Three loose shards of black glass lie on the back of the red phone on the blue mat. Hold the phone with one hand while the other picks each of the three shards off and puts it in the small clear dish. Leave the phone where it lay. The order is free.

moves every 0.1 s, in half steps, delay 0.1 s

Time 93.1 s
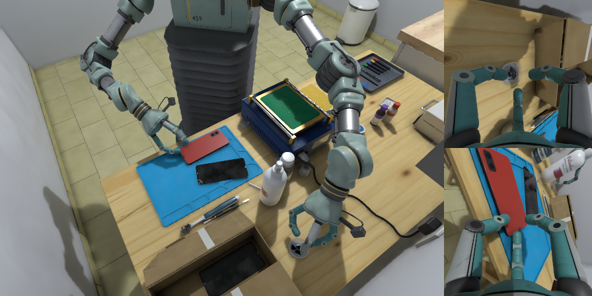C554 R460675383576548455473460412041t500472647i523513647m471513647e373653464 L548670301465578449462438431044t500530634i526485635m474485635e577618402

R499450504511498507500m505503500 L539388539478506517500
R501444504507498511500i502501500m514498502 L532390548475502511500
R500444502503498512500m515497502 L525392555475496507500
R502450500498500512500 L516392561478492505500
R502456500495500511500 L510392559482490502500t500501500
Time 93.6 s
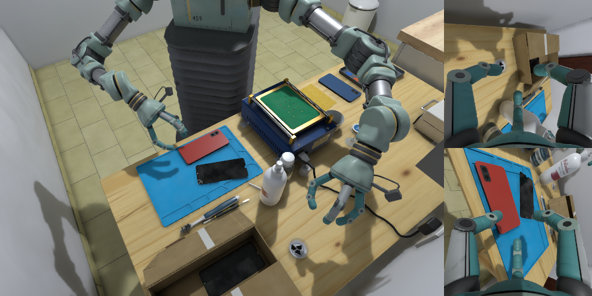C554 R460664383573555460477465409063t500462647i533519647m463520647e370644458 L556645309455564438468423445059t500537639i532481639m467481640e599613415

R504462499493500507500 L501394554488488500500
R502468500494500503500 L498400547492488499500
R502476500 L496416535
R500482500498500500500 L499438524500496498500
R500488500 L500464514
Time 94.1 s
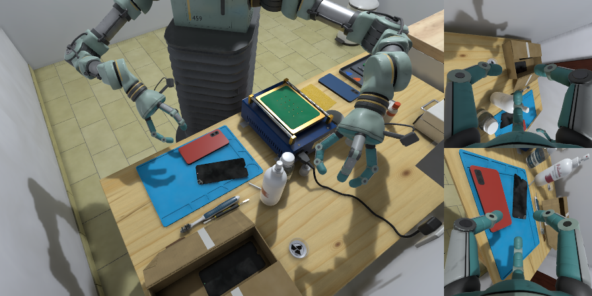C554 R461656382570557458479460411060t500462647i533519647m467519647e370639455 L558622321461557428473418450060t500538639i532481639m467481640e610605425

R500494500498500500500
R500496502
hold
hold
hold
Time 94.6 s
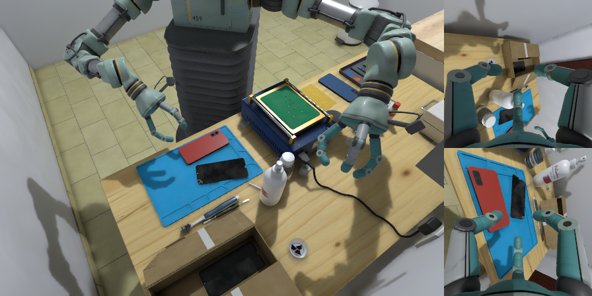C554 R461655382570557457479460411060t500462647i533519647m467519647e370639454 L558618322461558428473418449060t500538639i532481639m467481640e611603425

hold
R496498502
hold
R496498502
hold
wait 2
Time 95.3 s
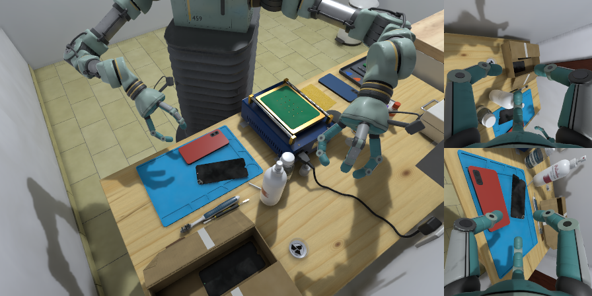C554 R460655382570557457479460411060t500462647i533519647m467519647e370639454 L558618322461558428473418449060t500538639i532481639m467481640e611604425

hold
hold
hold
hold
hold
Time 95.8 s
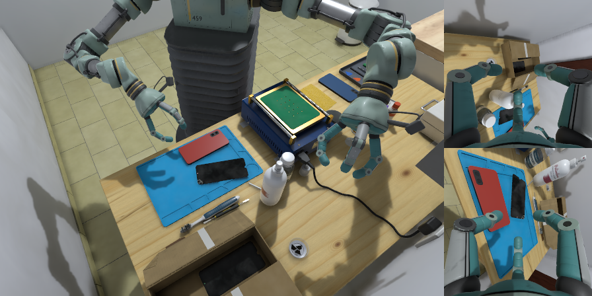C554 R460655382570557457479460411060t500462647i533519647m467519647e370639454 L558618322461558428473418449060t500538639i532481639m467481640e611604425

done
